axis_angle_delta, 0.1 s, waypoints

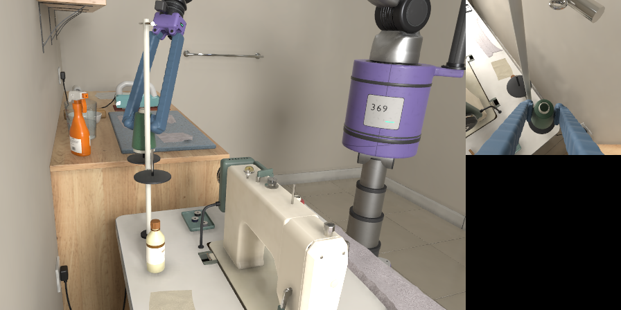R 801 -565 301, 45 2 -89, 5 -100 0, 52. Camera 1633 52 550, -88 -37 -31, -41 91 5

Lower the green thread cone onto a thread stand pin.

position: 0.0 0.0 -2.2; rotation: -0.07 0.85 -0.52 0.2; gripper: 4.3
